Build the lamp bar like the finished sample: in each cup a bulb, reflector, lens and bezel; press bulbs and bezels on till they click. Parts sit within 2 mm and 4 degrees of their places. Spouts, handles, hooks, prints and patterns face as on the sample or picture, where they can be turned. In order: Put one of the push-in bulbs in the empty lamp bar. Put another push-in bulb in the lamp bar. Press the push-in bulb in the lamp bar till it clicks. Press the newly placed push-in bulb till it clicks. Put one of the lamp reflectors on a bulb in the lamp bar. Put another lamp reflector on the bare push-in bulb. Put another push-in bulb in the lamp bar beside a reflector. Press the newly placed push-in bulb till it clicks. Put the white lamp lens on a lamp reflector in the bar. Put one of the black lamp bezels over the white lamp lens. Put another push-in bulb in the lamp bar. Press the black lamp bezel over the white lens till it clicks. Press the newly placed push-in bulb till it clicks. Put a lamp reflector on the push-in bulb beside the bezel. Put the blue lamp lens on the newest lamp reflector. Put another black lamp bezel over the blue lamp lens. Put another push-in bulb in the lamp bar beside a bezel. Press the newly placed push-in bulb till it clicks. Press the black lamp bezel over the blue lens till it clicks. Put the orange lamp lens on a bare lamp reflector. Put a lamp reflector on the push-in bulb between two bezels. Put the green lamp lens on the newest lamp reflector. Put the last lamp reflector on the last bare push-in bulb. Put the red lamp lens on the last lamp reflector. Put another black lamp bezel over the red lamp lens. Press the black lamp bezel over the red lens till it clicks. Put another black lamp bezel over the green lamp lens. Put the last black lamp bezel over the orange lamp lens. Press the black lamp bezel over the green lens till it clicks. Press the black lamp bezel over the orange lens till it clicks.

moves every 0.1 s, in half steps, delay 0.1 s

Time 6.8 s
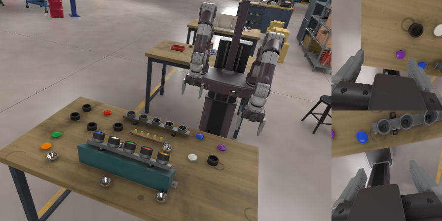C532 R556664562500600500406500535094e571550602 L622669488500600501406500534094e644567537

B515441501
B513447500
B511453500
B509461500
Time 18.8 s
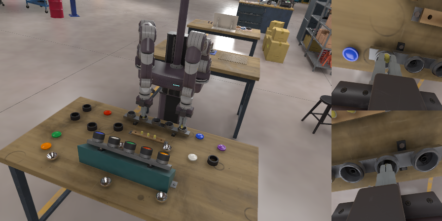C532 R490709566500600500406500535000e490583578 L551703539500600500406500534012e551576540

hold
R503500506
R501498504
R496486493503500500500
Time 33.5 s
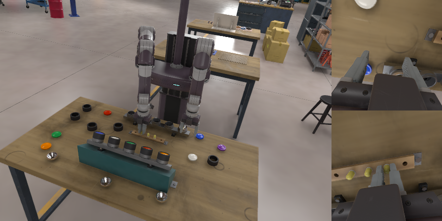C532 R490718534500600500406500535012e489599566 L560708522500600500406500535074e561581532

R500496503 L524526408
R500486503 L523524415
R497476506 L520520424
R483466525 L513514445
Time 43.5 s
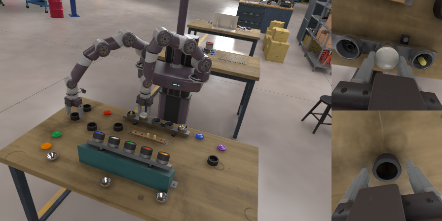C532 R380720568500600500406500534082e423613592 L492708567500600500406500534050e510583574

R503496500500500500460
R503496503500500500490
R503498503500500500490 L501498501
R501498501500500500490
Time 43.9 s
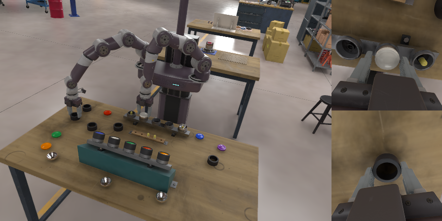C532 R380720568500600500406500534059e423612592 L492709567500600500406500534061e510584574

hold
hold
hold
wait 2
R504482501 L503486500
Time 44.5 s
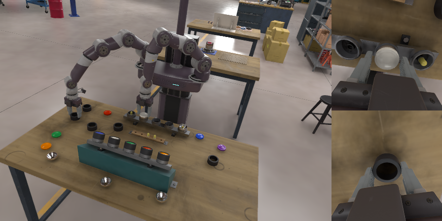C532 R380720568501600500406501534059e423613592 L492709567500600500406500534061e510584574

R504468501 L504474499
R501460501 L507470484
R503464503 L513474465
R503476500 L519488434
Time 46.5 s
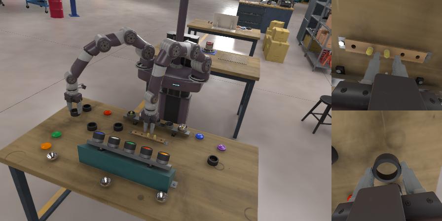C532 R382713568501600500406501534059e424606593 L502714530500600500406500534030e521590548

R585484495 L504526501
R602482492 L504514501
R609480490 L503504503500500500470
R612480490
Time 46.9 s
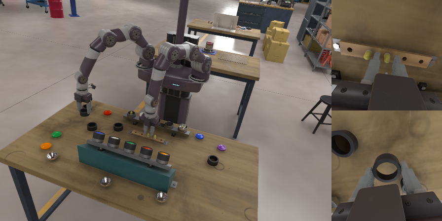C532 R399710566500600500406500534059e432597591 L502719531500600500406500534030e519595547

R613482492
R613482492
R613480492501502499500 L500496500
R613480492 L501484501
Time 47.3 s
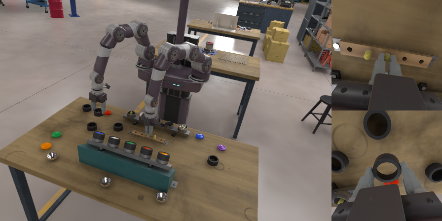C532 R422706564500600500406500534059e444588588 L502719531500600500406500534012e519595547

R615482490e568472492 L507472504
R615482490e569478496 L530462516
R613482492 L558460530
R613480492 L580460541
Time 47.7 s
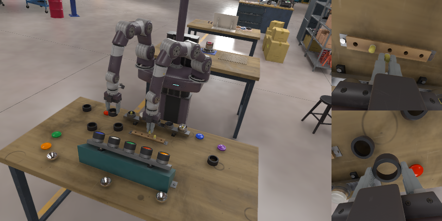C532 R445703561499600500406499535059e459582586 L505713532500600500406500534012e521590548

R612482490 L593464548
R613482489 L595468550
R613484489 L588472546
R609486490 L565480534
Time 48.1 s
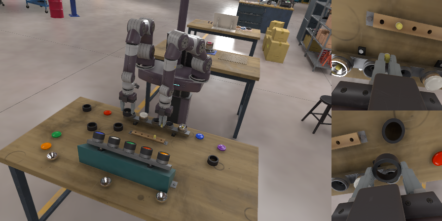C532 R468699559499600500406499534059e473578585 L524705542499600499406500534012e529580550

R596490492 L541486521
R571494495 L520494511
R547496496
R523496497
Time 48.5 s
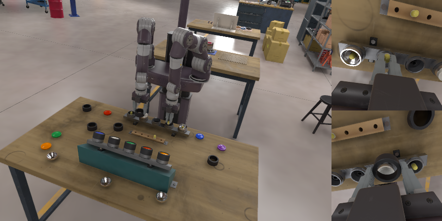C532 R485698558500600500406500534059e485576585 L531703546500600500406500534012e534576550

hold
hold
hold
L501498501
R501498504 L503498503
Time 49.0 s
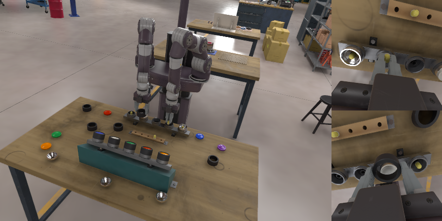C532 R487698557500600500406500535059e486576585 L531703546500600500406500534012e534576550

R506500514 L504502510
R510502524499500501500 L506506517
R514506537 L507510524499502499500
R515508544 L507512527
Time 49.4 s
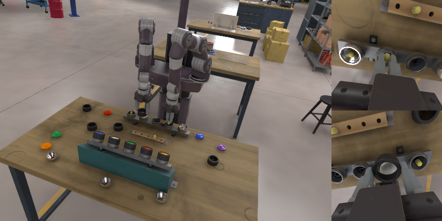C532 R488698560500600499406500535059e487575586 L532704548500600500406500534012e534576550

R513514535 L507514524
R507522521 L507514521
R504528510 L504516513
R501528504 L504516507
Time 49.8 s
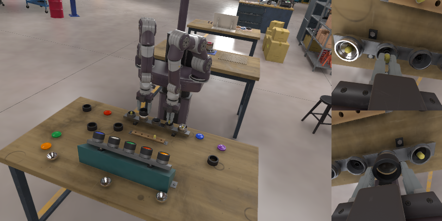C532 R491702566500600499406500534059e489577587 L533707553501600499406501535012e531580551

R500526503 L501516504
R500522500500500500500 L500512503
R500516503 L500508503
R501508501500500500510 L501506501500500500510
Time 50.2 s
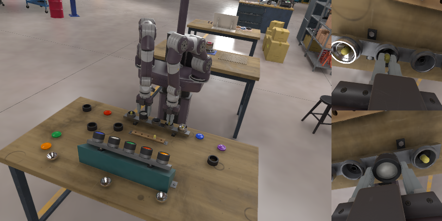C532 R491707567500600500406500534059e489582583 L533710553501600500406501534012e529583550

hold
hold
hold
R500496503 L501496501
R500486503 L500486503
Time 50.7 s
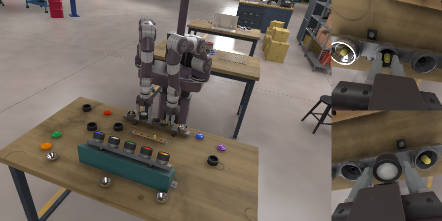C532 R491708567500600500406500534069e489583582 L533711553501600500406501534022e529584549

R500476503 L500476503
R501480501 L500480500
R501490501 L501490501
hold
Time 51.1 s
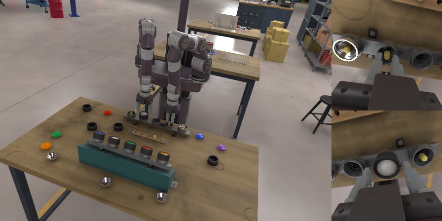C532 R491705567500600500406500534069e489580584 L533708553501600500406501534022e530581551

R500498500 L500498500
R500498500499500501475 L500498500500500500478
Re500500508
R503498503500500500500
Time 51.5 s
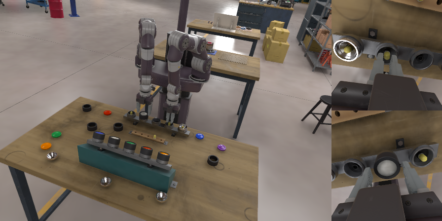C532 R490705566499600500406500534051e489580584 L533708553501600500406501534001e530580551

hold
hold
R499502501 L501502501
R499504501 L500506503
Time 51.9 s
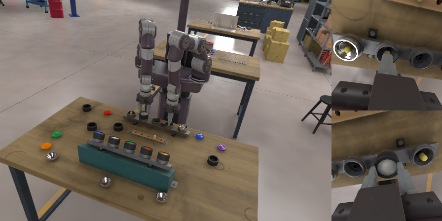C532 R491705567500600500406500534044e489580585 L533708553501600500406501534000e531580551

R501510501 L500510503
R501514501 L501514501
R500516503 L501518501
R500522503 L501524501
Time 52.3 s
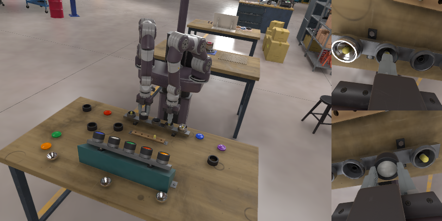C532 R491706567500600500406500534044e489581584 L533709553500600500406501534000e530582551

hold
hold
R500510503 L501510501
R499498501 L501496499
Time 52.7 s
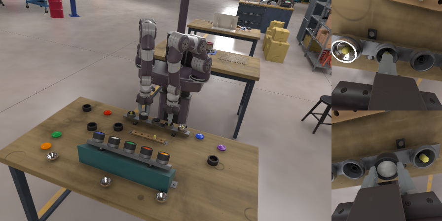C532 R491706567500600499406500534044e489581584 L533709553500600499406501534000e530582550

R489486494 L504478482
R472474486 L507462459500502500500
R449478472 L513458431500504500500
R431494462500500500530 L514464412500508500540
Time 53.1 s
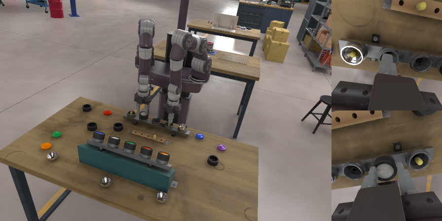C532 R486703564500600500406500534044e487579585 L534704547500600500406500535000e534578550

R435504463 L512474421500508500540
R453506473 L509486446500506500540
R465504482 L509492463499504499537
R468502484 L509488466
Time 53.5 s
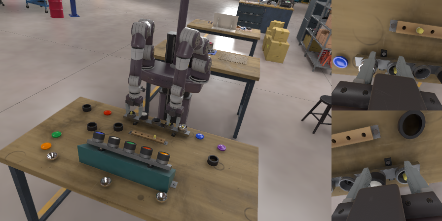C532 R475704557501600500406500534074e479581582 L536700532500600500408500540061e543574545

R468502484 L509488466497502500500
R460506477 L510486451500504500500
R436512462 L512480424500508500500
R417516450 L516474400500510500500
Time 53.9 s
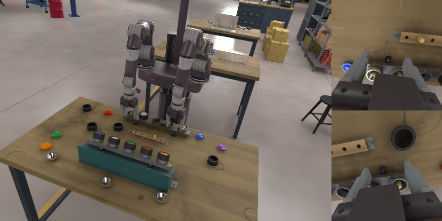C532 R467705553500600500406500534074e474583580 L538697523500600500409500542074e546573543

R407516446 L517470390499510499500
R407516446 L519470391499510499500
R407516449 L517470395499510499500
R407516449 L519470394497510500500
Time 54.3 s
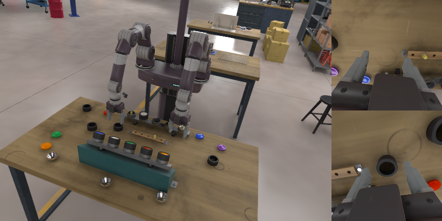C532 R447709541501600501406500534074e463590575 L541692500500600500413500549074e553575537

R408516447 L519470391497508500500e517530460
R408516445 L517470393500508500500e516538459
R407516446 L516474400500510500500
R410516449 L513480417499508499500
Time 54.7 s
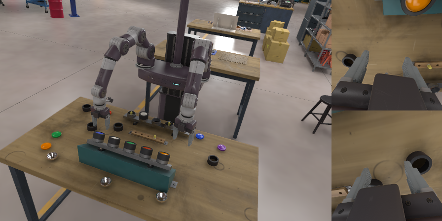C532 R428712530501600501406500534074e452600570 L545686477500600501416499554074e557581530

R414514450 L510482439497506500500
R429512460 L507488467
R451508473 L504494487
R472502483
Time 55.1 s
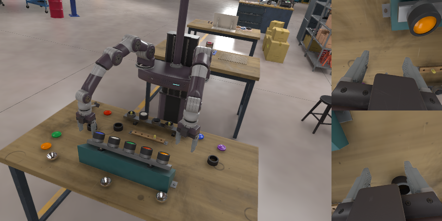C532 R411716521500600501406500535074e443614567 L547683466500600500418500558074e559589525

R489500491
hold
hold
hold
hold
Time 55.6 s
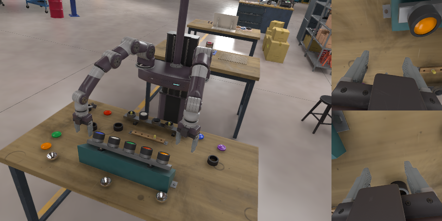C532 R409716519500600500406500535074e442619566 L547683466500600500418500558074e559589525

L500498503
L499498504
hold
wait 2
B502500500
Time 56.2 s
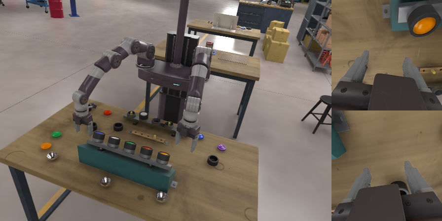C532 R409716519500600500406500535074e442619566 L547683466500600500418500558074e559589525

B509498500
B520496500
B531494500
B542493500
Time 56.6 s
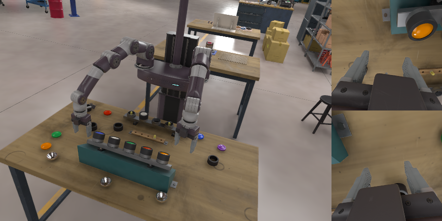C532 R407715515499600500406499535074e440619563 L545682462500600499418500558074e557589521

B549491500
B554490500
B555490500
B554491500
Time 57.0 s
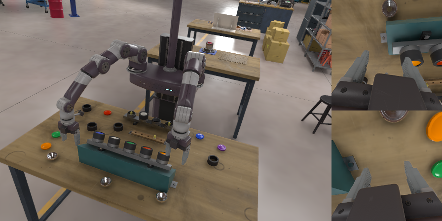C532 R395716496500600500406500535074e430619546 L533683443500600500418500558074e547589504

B548492500
B541493500
B532494500
B521496500
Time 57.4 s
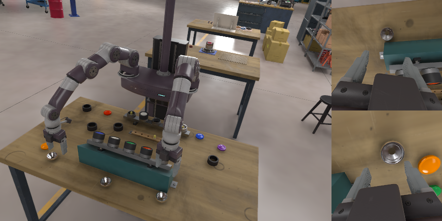C532 R386716479500600500406500535074e420618528 L523683426500600500418500558074e537588487

hold
hold
hold
hold
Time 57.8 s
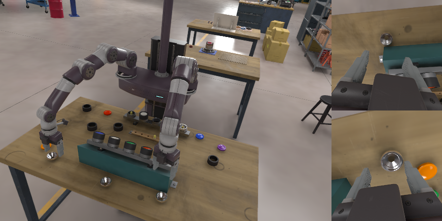C532 R384716476500600500406500535074e417618523 L522683423500600500418500558074e534588482

hold
hold
hold
hold
